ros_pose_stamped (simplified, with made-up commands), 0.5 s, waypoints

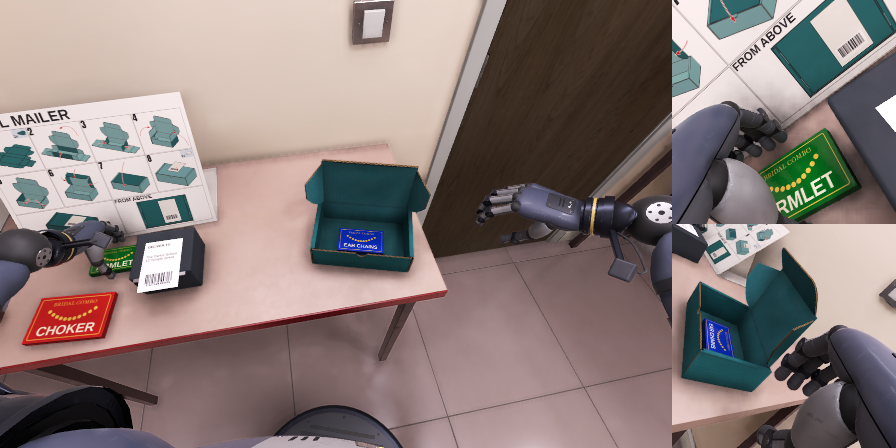R 516 -234 154, 16 39 -90, 34 84 43, 43, tips 15 18 124, 21 76 126, 4 75 125, -13 76 121, -27 78 109. L 410 556 29, 0 0 -100, -94 -34 0, 78, tips 15 0 124, 21 -94 125, 4 -94 125, -12 -94 122, -27 -92 108. Base. Head 9 54. Camera 122 11 661, 58 9 -81, 15 -99 0
right_pose: {position: {x: 0.5160, y: -0.2342, z: 0.1535}, orientation: {x: 0.187, y: 0.958, z: 0.214, w: 0.043}}
right_gripper: {position: 0.0425}
right_thumb: {thumb_x: 0.0149, thumb_y: 0.0179, thumb_z: 0.1244}
right_index: {index_x: 0.0213, index_y: 0.0759, index_z: 0.1256}
right_middle: {middle_x: 0.0044, middle_y: 0.0750, middle_z: 0.1255}
right_ring: {ring_x: -0.0127, ring_y: 0.0759, ring_z: 0.1214}
right_little: {little_x: -0.0274, little_y: 0.0779, little_z: 0.1090}
left_pose: {position: {x: 0.4102, y: 0.5559, z: 0.0288}, orientation: {x: 0.817, y: -0.576, z: 0.002, w: 0.001}}
left_gripper: {position: 0.0784}
left_thumb: {thumb_x: 0.0148, thumb_y: -0.0004, thumb_z: 0.1244}
left_index: {index_x: 0.0207, index_y: -0.0938, index_z: 0.1252}
left_middle: {middle_x: 0.0041, middle_y: -0.0938, middle_z: 0.1253}
left_ring: {ring_x: -0.0123, ring_y: -0.0943, ring_z: 0.1218}
left_little: {little_x: -0.0268, little_y: -0.0918, little_z: 0.1082}
base: {forward: 0.0000, left: 0.0000, turn_left: 0.000}
head: {pan: 0.149, tilt: 0.950}

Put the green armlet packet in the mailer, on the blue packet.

right_pose: {position: {x: 0.5160, y: -0.2343, z: 0.1536}, orientation: {x: 0.187, y: 0.958, z: 0.214, w: 0.043}}
right_gripper: {position: 0.0424}
right_thumb: {thumb_x: 0.0151, thumb_y: 0.0185, thumb_z: 0.1244}
right_index: {index_x: 0.0214, index_y: 0.0764, index_z: 0.1256}
right_middle: {middle_x: 0.0039, middle_y: 0.0756, middle_z: 0.1257}
right_little: {little_x: -0.0278, little_y: 0.0778, little_z: 0.1091}
left_pose: {position: {x: 0.4103, y: 0.5560, z: 0.0177}, orientation: {x: 0.818, y: -0.576, z: 0.003, w: 0.000}}
left_gripper: {position: 0.0716}
left_thumb: {thumb_x: 0.0148, thumb_y: -0.0054, thumb_z: 0.1244}
left_index: {index_x: 0.0207, index_y: -0.0878, index_z: 0.1252}
left_middle: {middle_x: 0.0041, middle_y: -0.0888, middle_z: 0.1253}
left_ring: {ring_x: -0.0123, ring_y: -0.0903, ring_z: 0.1218}
left_little: {little_x: -0.0278, little_y: -0.0858, little_z: 0.1091}
base: {forward: -0.0001, left: 0.0000, turn_left: 0.000}
